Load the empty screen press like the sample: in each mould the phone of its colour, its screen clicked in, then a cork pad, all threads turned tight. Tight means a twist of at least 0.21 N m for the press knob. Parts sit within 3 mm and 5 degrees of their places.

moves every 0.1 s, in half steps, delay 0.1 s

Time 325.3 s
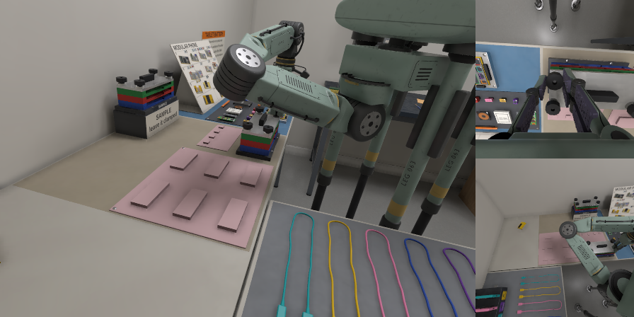C528 R544570483500600500459500409029e504528405

R500500500500614500500e501498498
R500500500500614500500e499502502
R500500500500614500500e500498497
R500500500500612500500e503494497
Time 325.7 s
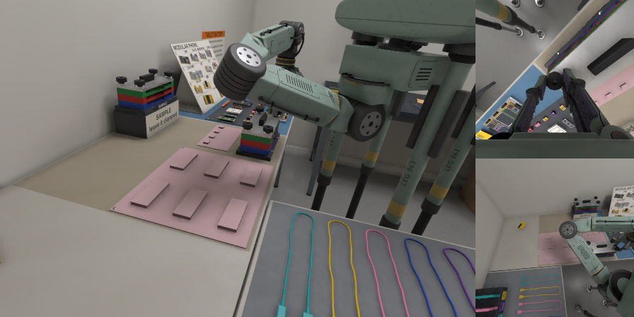C528 R544570483500600500405500468029e505528404

R500500500500614500500e501498498
R500500500500612500500e499504502
R500500500500612500500e501498498
R500500500500612500500e497506503
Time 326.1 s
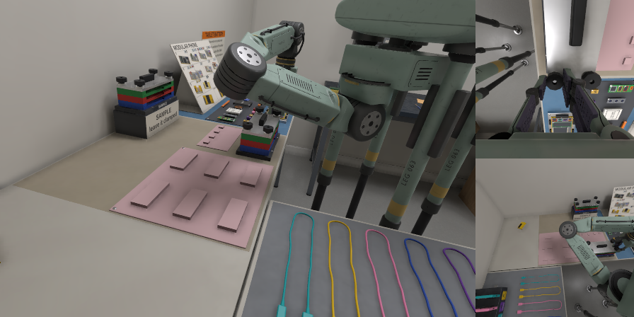C528 R544570483500600500412500548029e505528404

R500500500500614500500e496510505
R500500500500612500500e499502502
R500500500500612500500e503494497
R500500500500614500500e501498498
